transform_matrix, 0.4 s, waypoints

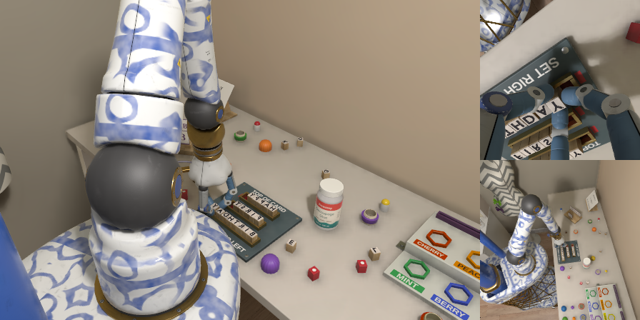R 368 69 765, 8 0 -100, 99 9 8, 12, tips 0 -16 146, 9 5 145, -14 8 147. Base. Camera -235 -273 1361, 75 34 -56, 42 -91 0
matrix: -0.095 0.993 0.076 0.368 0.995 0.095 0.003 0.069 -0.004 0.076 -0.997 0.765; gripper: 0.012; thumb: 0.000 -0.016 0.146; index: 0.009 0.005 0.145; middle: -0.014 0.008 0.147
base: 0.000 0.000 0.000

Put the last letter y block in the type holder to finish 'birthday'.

matrix: -0.094 0.993 0.075 0.367 0.996 0.094 0.003 0.069 -0.004 0.075 -0.997 0.766; gripper: 0.017; thumb: 0.000 -0.019 0.147; index: 0.011 0.007 0.145; middle: -0.016 0.010 0.147
